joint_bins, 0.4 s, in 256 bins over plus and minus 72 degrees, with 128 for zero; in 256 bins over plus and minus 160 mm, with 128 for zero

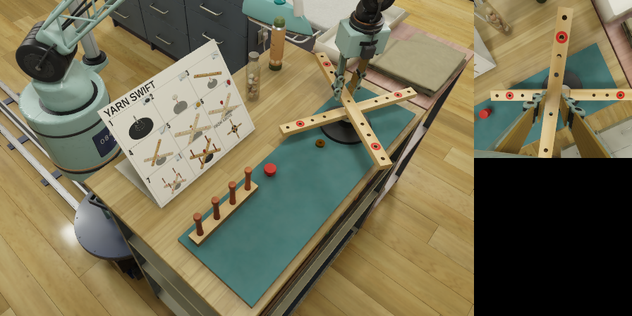R joints -20 47 72 0 62 -106, 907 317 182, -1 -1 -100, 81 59 -1, 35. Torso joints 254. Base. Camera 950 -652 995, -25 56 -79, 92 40 0

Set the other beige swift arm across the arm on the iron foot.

124 132 122 128 130 119 37 128 128 128 128
